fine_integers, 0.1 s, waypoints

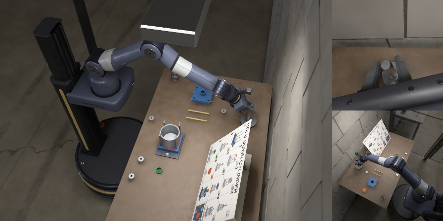R 821 -11 117, 68 24 -69, 34 -94 0, 31. Base. Camera 755 -1036 1345, -21 58 -78, 96 27 -5
82138,-1107,11737,-27324,-4746,-11616,3147,0,0,0

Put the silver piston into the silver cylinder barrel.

82076,-1110,11788,-27374,-4559,-11606,847,25,-11,7
